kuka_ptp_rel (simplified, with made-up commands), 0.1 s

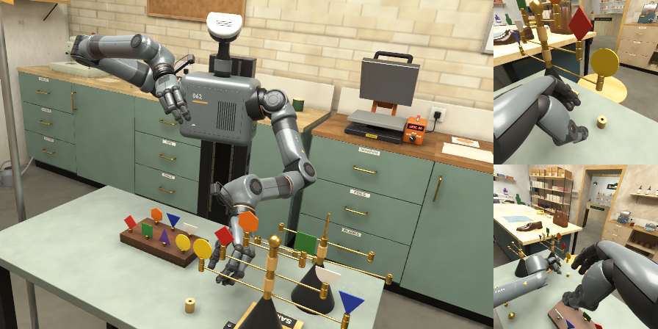R joints 101 79 -71 120 -93 48 -106, 480 15 375, 9 51 -85, 97 16 19, 46, tips 17 16 123, 26 78 124, 6 78 124, -13 40 67. L joints 34 34 -31 85 12 -59 94, 747 209 87, 41 -41 -82, -74 -67 -3, 42, tips 16 -18 123, 26 -76 125, 6 -76 125, -13 -40 67. Torso joints 616. Camera 1489 381 645, -92 -16 -35, -21 97 10

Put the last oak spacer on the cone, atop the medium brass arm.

R: PTP_REL {A1 0.03, A2 -0.02, A3 0.00, A4 0.06, A5 -0.07, A6 0.02, A7 0.10}
R: GRIP(46.6)
L: PTP_REL {A1 -0.09, A2 -1.77, A3 -0.54, A4 -2.62, A5 -2.46, A6 1.66, A7 2.84}
L: GRIP(41.6)
